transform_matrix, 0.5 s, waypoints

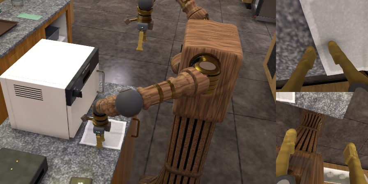R 341 -98 374, 0 0 -100, 0 -100 0, 100. L 439 275 27, 0 0 -100, 7 -100 0, 27. Camera 158 1184 1007, 11 -80 -58, -98 -19 8
right matrix: 1.000 0.000 -0.001 0.341 0.000 -1.000 -0.003 -0.098 -0.001 0.003 -1.000 0.374; gripper: 0.100
left matrix: 0.998 0.066 -0.002 0.439 0.066 -0.998 0.000 0.275 -0.002 0.000 -1.000 0.027; gripper: 0.027

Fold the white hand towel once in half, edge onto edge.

right matrix: 1.000 0.000 -0.001 0.340 0.000 -1.000 -0.002 -0.098 -0.001 0.002 -1.000 0.374
left matrix: 0.998 0.070 -0.001 0.438 0.070 -0.998 -0.006 0.275 -0.001 0.006 -1.000 0.016
